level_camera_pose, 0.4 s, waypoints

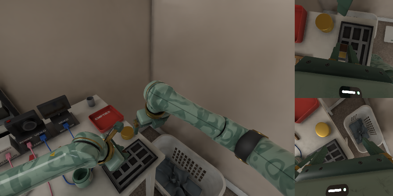R 9 447 374, -12 96 25, 91 0 42, 110. L -91 494 286, 30 84 46, 66 16 -73, 25. Base. Camera 541, 0 62 78, 100 0 0
R502612343488596525591500542110 L477624322530584546566516427025 B500500500

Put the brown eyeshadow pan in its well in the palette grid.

L480627324531583546566517426000
